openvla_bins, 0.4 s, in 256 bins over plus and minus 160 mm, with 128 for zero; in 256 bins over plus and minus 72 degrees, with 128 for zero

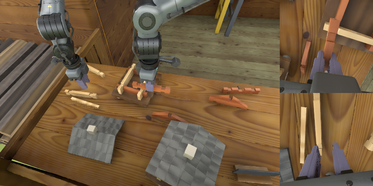R -263 -47 733, 9 59 80, 4 -81 59, 28. L 44 -27 620, 9 59 80, 28 -79 55, 13. Camera 621, -9 -59 -80

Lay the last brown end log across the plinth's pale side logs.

96 143 139 129 137 140 75 67 107 154 128 135 137 0
